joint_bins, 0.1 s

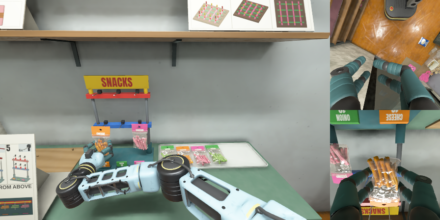R joints 74 4 -92 64 -9 -93 10, 690 -92 153, 85 -53 -7, 53 85 0, 44, tips 18 -30 132, 19 30 132, -19 30 131, -19 -30 131. L joints 82 103 -61 104 98 -115 2, 301 523 207, -10 -1 -100, -100 1 10, 18, tips 19 -15 116, 19 -49 131, -19 -43 131, -19 -7 118. Torso joints 634. Base. Head -34 24. Camera 130 -49 549, 76 -51 -41, -56 -83 0

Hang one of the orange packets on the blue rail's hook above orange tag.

128 126 128 123 128 131 129 93 128 128 128 128 128 128 128 128 128 128 128 128 128 128 128 128 128 128 128 41 128 128 128 128 128 128 128 128 128 128 128 128 128 128 128 128 128 128
